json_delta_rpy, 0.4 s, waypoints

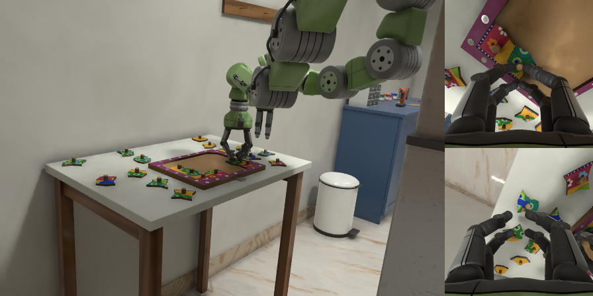R 531 -312 74, 0 0 -100, -50 87 0, 20, tips 18 -18 147, 18 19 147, -18 18 146, -18 -18 146. L 503 -123 30, -2 1 -100, 73 68 0, 12, tips 18 15 147, 18 -14 147, -18 -8 146, -18 8 146. Base. Camera -220 803 363, 62 -74 -26, -75 -66 7

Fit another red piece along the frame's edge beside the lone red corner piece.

{"right": {"position": {"x": -10.4, "y": 8.5, "z": -0.1}, "rotation": {"roll": 0.1, "pitch": 0.1, "yaw": 0.5}, "index": {"index_x": 0.0, "index_y": 0.1, "index_z": 0.0}, "middle": {"middle_x": 0.0, "middle_y": -0.4, "middle_z": 0.0}, "ring": {"ring_x": 0.0, "ring_y": 0.1, "ring_z": -0.1}}, "left": {"position": {"x": 0.5, "y": 6.8, "z": 24.0}, "rotation": {"roll": -0.1, "pitch": 0.0, "yaw": 0.0}, "grip": 0.16, "thumb": {"thumb_x": 0.0, "thumb_y": 2.8, "thumb_z": 0.1}, "index": {"index_x": 0.0, "index_y": -4.0, "index_z": 0.0}, "middle": {"middle_x": 0.0, "middle_y": -9.0, "middle_z": 1.0}, "ring": {"ring_x": 0.0, "ring_y": 9.0, "ring_z": 1.0}}}
